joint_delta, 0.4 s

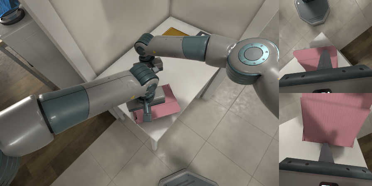R joints 94 2 -115 46 -64 80 48, 736 -24 888, -14 2 -99, 14 99 0, 0. L joints 112 20 -117 104 -73 67 68, 573 58 968, 0 0 -100, 13 99 0, 0. Torso joints 692. Base. Camera 370 113 1539, 47 -9 -88, -37 -92 -10

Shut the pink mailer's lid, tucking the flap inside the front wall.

R496499499497498498498500 L491497495507488490511500 B500500500
